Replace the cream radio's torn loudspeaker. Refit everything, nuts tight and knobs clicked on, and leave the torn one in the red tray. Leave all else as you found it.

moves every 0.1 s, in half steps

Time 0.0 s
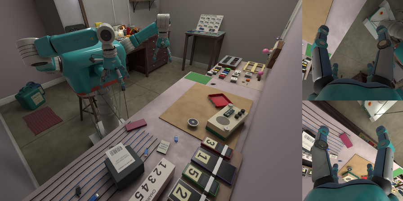C538 R452585398499600501576500565126t500427623i572500623m500572623r428500623e382545386 L514585475500600500425500434126t500573623i573500623m500427623r427500623e517546546

R498498501t500501500i499500500m500499500r501500500 L498496501t500499500i499500500m500501500r501500500
R500498500t500505500i495500500m500495500r505500500 L500498500t500491500i491500500m500509500r509500500
R501502497 L502502499t500488500i488500500m500512500r512500500
R501502497t500504500i496500500m500496500r504500500 L502504499t500489500i489500500m500511500r511500500
Rt500503500i496500500m500496500r504500500 Lt500492500i489500500m500511500r511500500
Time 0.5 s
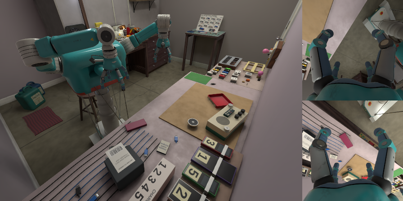C538 R452586398499600501576500565121t500433623i567500624m500567624r433500624e382546386 L515586475500600501425500434109t500561623i561500623m500439624r439500623e517546545

Rt500503500i496500500m500496500r504500500 Lt500494500i489500500m500511500r511500500
R499498503t500503500i496500500m500496500r504500500 L498496501t500495500i489500500m500511500r511500500
Rt500503500i496500500m500496500r504500500 Lt500495500i489500500m500511500r511500500
Rt500503500i496500500m500496500r504500500 Lt500494500i489500500m500511500r511500500
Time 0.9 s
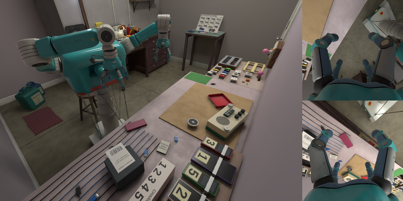C538 R452586398499600501576500565112t500437623i562500624m500562624r438500624e382546386 L515586474500600501425500434089t500554624i549500623m500451624r451500623e517546545

R498496501t500503500 Lt500492500i489500500m500511500r511500500
R496494502t500503500i496500500m500496500r504500500 L497494504t500491500i488500500m500512500r512500500
Rt500503500 Lt500491500i495500500m500505500r505500500
Rt500503500i496500500m500496500r504500500 L498496501t500491500i495500500m500505500r505500500
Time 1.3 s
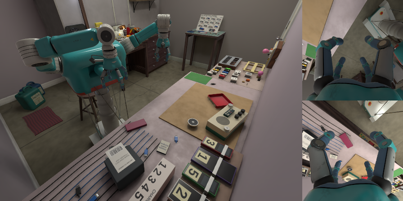C538 R452586398499600501576500565104t500441624i558500624m500558624r442500624e382546386 L514586475500600501425500434067t500544624i537500624m500463624r463500624e517546545

Rt500503500i496500500m500496500r504500500 Lt500498499i497500499m500503499r503500499
Rt500503500 Lt500490498i482500495m500518495r518500495
Rt500503500i496500500m500496500r504500500 Lt500495500i498500500m500502500r502500500
Rt500503500i496500500m500496500r504500500
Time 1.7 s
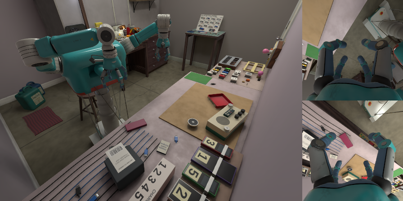C538 R452586398499600501576500565096t500444624i554500624m500554624r446500624e382546386 L514586474500600501425500434048t500535622i527500621m500473621r473500621e517546545

Rt500503500i496500500m500496500r504500500 Lt500499501i507500502m500493502r493500502
Rt500504500i496500500m500496500r504500500 Lt500499500
Ri496500500m500496500r504500500 B500500509
Rt500503500i496500500m500496500r504500500 B500500524
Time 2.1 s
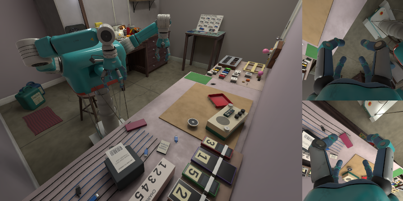C538 R452586398499600501575500566088t500448623i549500623m500549623r451500623e383546386 L515586475500600501425500433053t500534623i533500623m500467623r467500623e517546546

R500496504t500503500i496500500m500496500r504500500 L498496505 B500500543
R501496506t500504500i496500500m500496500r504500500 B499502556
Ri495500500m500495500r505500500 B499504561
R502498499t500503500i495500500m500495500r505500500 B500506561
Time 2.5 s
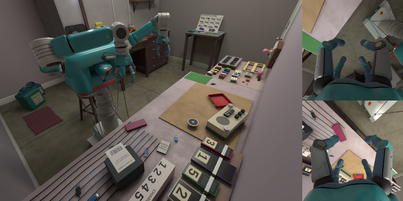C538 R465585408499600500565500576079t500452623i545500623m500545623r455500623e398546386 L515585494500600500436500423053t500534623i533500623m500467623r467500623e507546564

Rt500503500i495500500m500495500r505500500 L501498502 B500508553
Rt500504500i495500500m500495500r505500500 B500510538
R498498499t500505500i495500500m500495500r505500500 L499498498 B500512520
Rt500505500i495500500m500495500r505500500 B504513506
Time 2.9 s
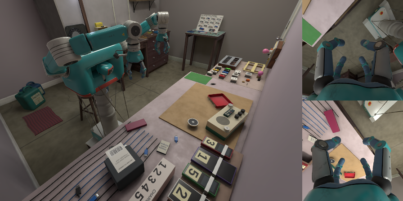C538 R476585417499600500555500583069t500457623i539500624m500539624r461500624e412546387 L515586508500600500446500416053t500534623i533500623m500467623r467500623e498546576

R496498499t500505500i495500500m500495500r505500500 L497498497 B515514500
Rt500505500i494500500m500494500r506500500 L500498500 B531514492
Rt500505500i494500500m500494500r506500500 B544513481
Rt500506500i494500500m500494500r506500500 B552511478
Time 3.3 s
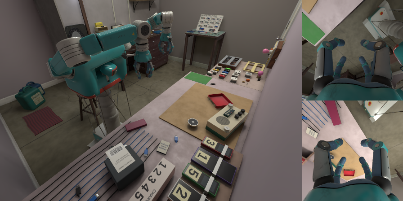C538 R488585414499600500552500585057t500463624i533500624m500533624r467500624e426546381 L524586506500600500449500414053t500534623i533500623m500467623r467500623e505546574

Rt500506500i494500500m500494500r506500500 B557510477
Rt500506500i494500500m500494500r506500500 B556509476
R498496500t500506500i494500500m500494500r506500500 B550509476
Rt500506500i494500500m500494500r506500500 B541508476
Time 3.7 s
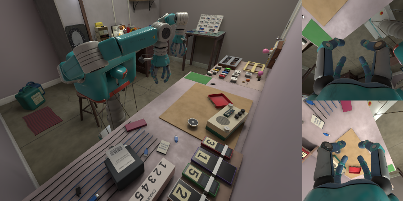C538 R508586402499600501552500585043t500470624i526500624m500526624r474500624e445546370 L544586494499600501449500414053t500534623i533500623m500467623r467500623e525546562

Rt500506500i494500500m500494500r506500500 B527508476
Rt500506500i494500500m500494500r506500500 B512508475
Rt500506500i494500500m500494500r506500500 L492494502 B502507475
Rt500506499i494500499m500494499r506500499 B499506479
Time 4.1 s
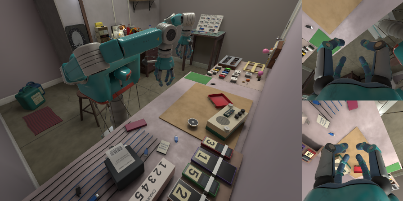C538 R510586395499600500556500583031t500477624i521500624m500521624r479500624e445546365 L550586485500600501445500416053t500534623i533500623m500467623r467500623e535546554

Rt500506499i494500499m500494499r506500499 B498505475
Rt500505500i494500500m500494500r506500500 B496504465
Rt500504500i495500500m500495500r505500500 B495503456
Rt500504500i495500500m500495500r505500500 B494501450
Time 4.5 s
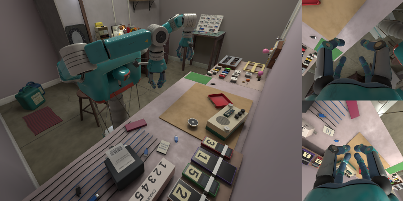C538 R500585388499600501565500576016t500484623i513500624m500513624r487500624e433546366 L550586473500600501436500423053t500534623i533500623m500467623r467500623e542546543

R498498501t500505500i495500500m500495500r505500500 L500498500 B493499442
Rt500505500 B493498434
Rt500505500 B493496427
Rt500504498i493500496m500493496r507500496 L499498498 B492494422
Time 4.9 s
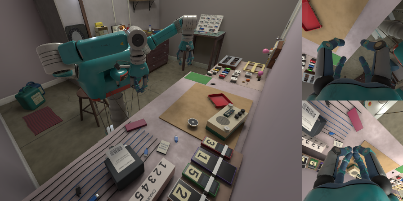C538 R483585380499600501576500565007t500489623i509500624m500509624r491500624e411546369 L546586456500600500425500434053t500534623i533500623m500467623r467500623e551546523

R500498500t500501500i500500499m500500499r500500499 B492491418
B492489414
R499498498t500500501 L499498498 B491487412
B492484411
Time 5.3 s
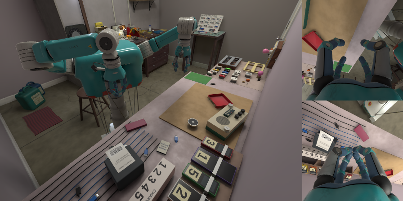C538 R457586372500600501589500545005t500491623i509500623m500509623r491500623e387546377 L537586431500600501411500454053t500534623i533500623m500467623r467500623e556546499

R500496503 B493482410
B495479414
B496477420
B497475430
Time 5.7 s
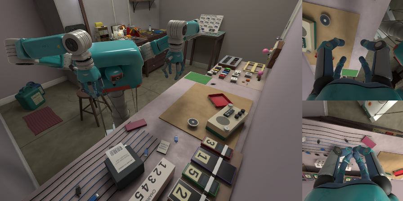C538 R433585370500600501597500525005t500491623i509500623m500509623r491500623e365546390 L523586411500600501403500474053t500534623i533500623m500467623r467500623e557546473

B498473443
B499471454
L500498500 B499469469
R502498501 B499468483
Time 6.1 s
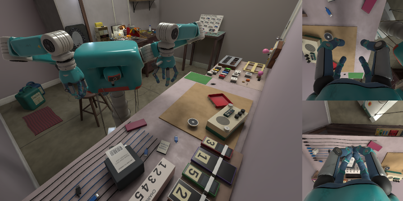C538 R419586370500600501599500513005t500491623i509500623m500509623r491500623e354546399 L513586398500600501401500486053t500534623i533500623m500467623r467500623e555546456

B500467490
L499496506
R500498500 L499498502
hold
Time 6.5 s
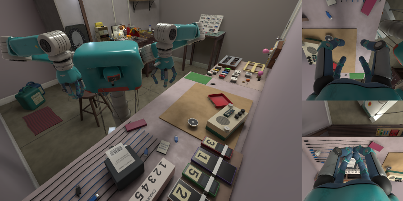C538 R417586370500600501599500510005t500491623i509500623m500509623r491500623e353546400 L512586397500600501401500489053t500534623i533500623m500467623r467500623e555546453

hold
hold
hold
hold
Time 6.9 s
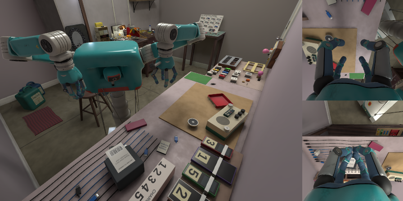C538 R417586370500600501599500511005t500491623i509500623m500509623r491500623e353546400 L512586397500600501401500488053t500534623i533500623m500467623r467500623e555546454

hold
hold
B500500500 E502499
E519491
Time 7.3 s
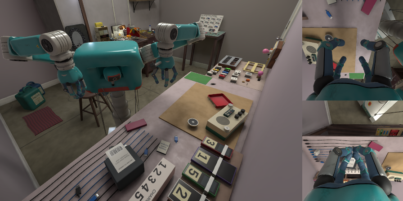C538 R418586370500600501599500511005t500491623i509500623m500509623r491500623e354546400 L512586397500600501401500488053t500534623i533500623m500467623r467500623e555546454

E548476
E579461
E599452
E598452
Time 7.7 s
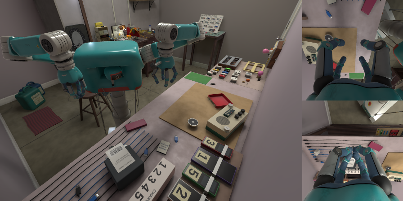C538 R418586370500600501599500511005t500491623i509500623m500509623r491500623e354546400 L512586397500600501401500488053t500534623i533500623m500467623r467500623e555546454

E576463
hold
hold
hold
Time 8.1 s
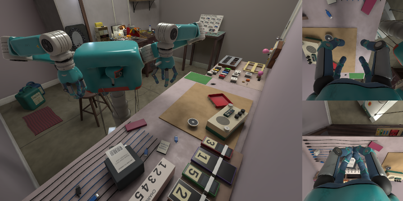C538 R418586370500600501599500511005t500491623i509500623m500509623r491500623e354546400 L512586397500600501401500488053t500534623i533500623m500467623r467500623e555546454

hold
hold
hold
hold
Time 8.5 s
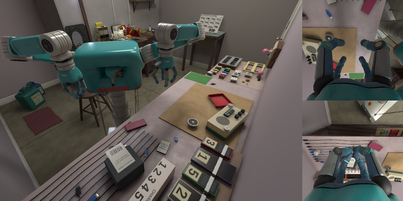C538 R418586370500600501599500511005t500491623i509500623m500509623r491500623e354546400 L512586397500600501401500488053t500534623i533500623m500467623r467500623e555546454

L513504499500502500500
L531510497
L556520496500504500500
L576530493500506500500
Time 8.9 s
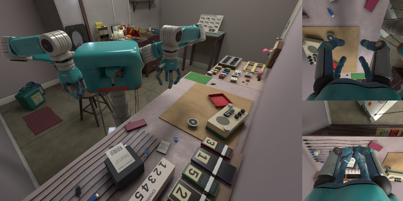C538 R418586370500600501599500511005t500491623i509500623m500509623r491500623e354546400 L517588397500600501401500489053t500534623i533500623m500467623r467500623e557548456

L589536491500506500500
L594538488499508498500
L595538490499508498500
L595538490498508501500
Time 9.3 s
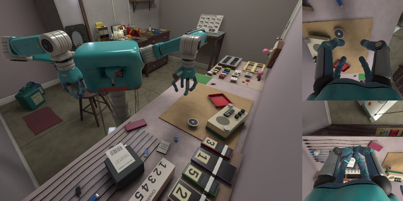C538 R418586370500600501599500511005t500491623i509500623m500509623r491500623e354546400 L539597394500600501400500495053t500534623i533500623m500467623r467500623e562554461

L597538489498508501500e511514517
L597538489499508498500
L595536490499506498500
L595538490500506500500
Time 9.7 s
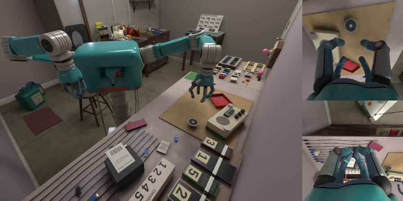C538 R417586370500600501599500511005t500491623i509500623m500509623r491500623e353546400 L560606391500600500400500501053t500534623i533500623m500467623r467500623e564557463

L595538490499508498500
L594538488499508498500
L595536490499508498500
L594536488500508500500
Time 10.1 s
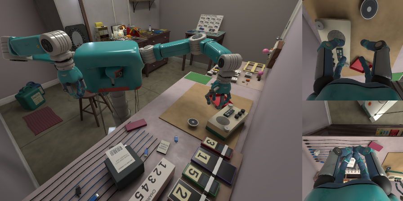C538 R418585370500600501599500511005t500491623i509500623m500509623r491500623e353546400 L581615389500600500400500506053t500534623i533500623m500467623r467500623e564562459

L588534490500506500500
L576530493499506498500
L554520497
L529510498499502498500
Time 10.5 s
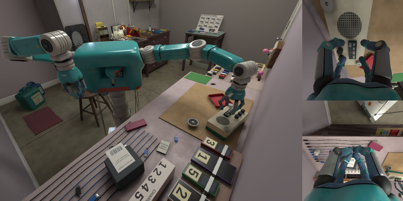C538 R418586370500600501599500511005t500491623i509500623m500509623r491500623e353546400 L597622387500600500401499510053t500534623i533500623m500467623r467500623e562568451

L512502500
hold
hold
L501496502
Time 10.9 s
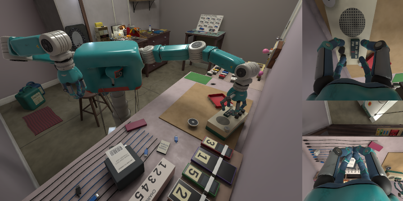C538 R418585370500600501599500511005t500491623i509500623m500509623r491500623e353546400 L598622387500600500401500511053t500534623i533500623m500467623r467500623e561569449

hold
hold
L498498501
hold
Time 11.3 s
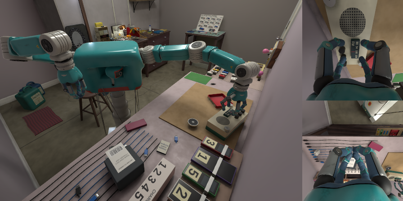C538 R418586370500600501599500511005t500491623i509500623m500509623r491500623e353546400 L598622387500600500401500511053t500534623i533500623m500467623r467500623e561569449

L499498503
L502506511
L503518517
L504532518
